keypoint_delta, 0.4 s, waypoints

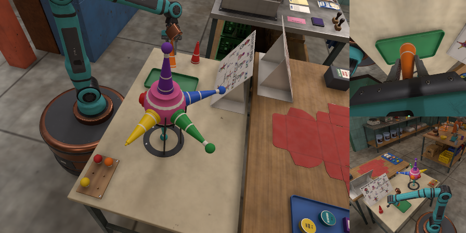R 25 781 1124, 2 89 -45, 99 -9 -13, 35. Base. Camera 928, 4 77 64, 100 -6 0

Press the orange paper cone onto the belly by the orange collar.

R479491396539413399471417412 B500500500
